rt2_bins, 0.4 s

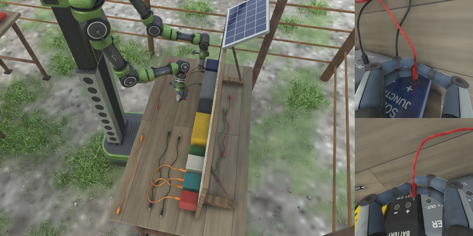R 468 -91 933, 16 -6 -98, 33 94 -1, 6, tips 0 -13 127, 12 9 130, -12 10 131. L 580 233 903, -5 -42 -90, 17 89 -43, 6, tips 0 14 127, 12 -8 130, -12 -10 130. Base. Camera 526 -1125 2248, -5 56 -83, 100 9 0

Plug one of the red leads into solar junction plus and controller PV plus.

0 128 128 128 128 128 128 255 128 128 128 128 128 128 128 128 128 138 127 129 128 128 128 255 128 127 127 128 129 128 128 128 128 128 128 128
